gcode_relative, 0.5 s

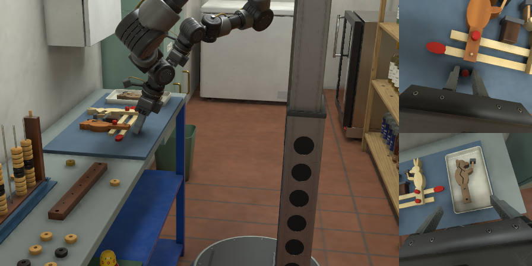R 409 -241 119, 53 1 -85, 3 -100 0, 110. L 414 87 29, 37 1 -93, 3 -100 0, 28. Base. Camera -49 1615 606, 16 -92 -35, -98 -17 1

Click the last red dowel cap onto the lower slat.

T2 G91 G1 X-0.7 Y0.3 Z6.7 A0.0 B0.0 C0.0 S0.0
